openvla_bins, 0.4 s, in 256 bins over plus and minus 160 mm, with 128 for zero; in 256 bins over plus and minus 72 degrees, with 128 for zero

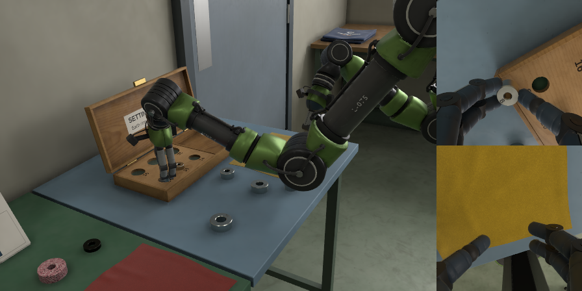R 296 -32 1293, 6 90 43, 75 -32 58, 44, tips 0 -31 145, 12 30 147, -12 31 147. L -140 71 1139, 6 90 42, -37 -37 85, 16, tips 0 17 145, 12 -16 147, -12 -15 146. Base. Camera 625, -6 -90 -43

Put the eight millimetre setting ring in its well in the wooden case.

128 128 128 128 128 128 89 128 128 128 128 128 128 128 128 128 120 125 154 128 128 128 3 128 128 128 128 128 128 128 128 128 128 128 128
